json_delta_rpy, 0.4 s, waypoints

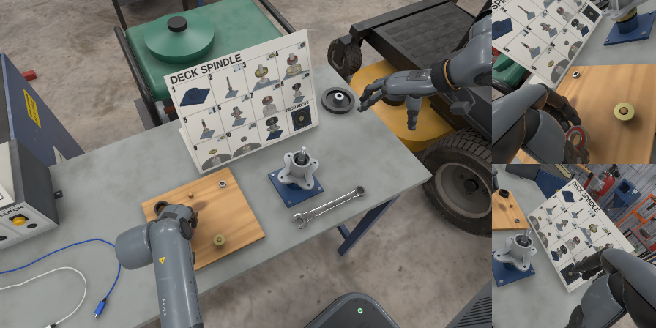R 481 -199 248, 1 0 -100, 94 35 1, 96, tips 17 -13 122, 29 106 123, 6 107 125, -18 107 121. L 592 318 52, -5 -3 -100, -68 73 2, 32, tips 17 -22 124, 26 -70 125, 6 -71 125, -13 -42 57. Base. Camera 280 351 822, 43 -30 -85, -59 -81 -1

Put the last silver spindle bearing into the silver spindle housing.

{"right": {"position": {"x": -0.4, "y": -0.5, "z": 0.1}}, "left": {"position": {"x": -8.9, "y": -81.0, "z": 49.0}, "rotation": {"roll": -0.1, "pitch": 0.0, "yaw": -0.4}, "grip": 0.18, "thumb": {"thumb_x": 1.3, "thumb_y": -15.3, "thumb_z": -3.5}, "index": {"index_x": -0.9, "index_y": 7.1, "index_z": -1.8}, "middle": {"middle_x": 0.0, "middle_y": 7.4, "middle_z": -2.2}, "ring": {"ring_x": 0.2, "ring_y": 0.0, "ring_z": -0.1}}, "base": {"forward": -0.1, "left": 0.0, "turn_left": 0.0}}
